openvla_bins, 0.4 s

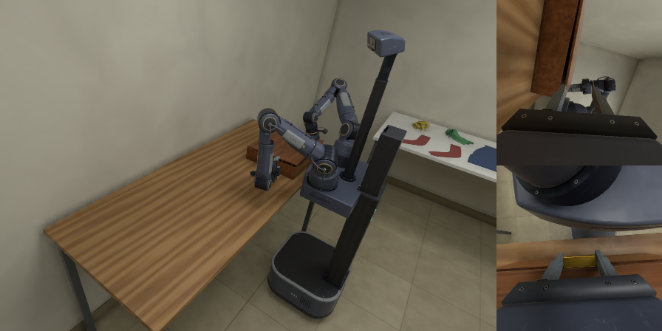R 400 -77 1830, 17 91 38, -56 41 -73, 60. L 160 -14 1631, 40 -44 81, -3 -89 -46, 50. Base. Camera 1006, 11 -83 -55

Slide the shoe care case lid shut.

127 135 132 131 126 132 128 128 128 128 128 128 128 116 128 128 128
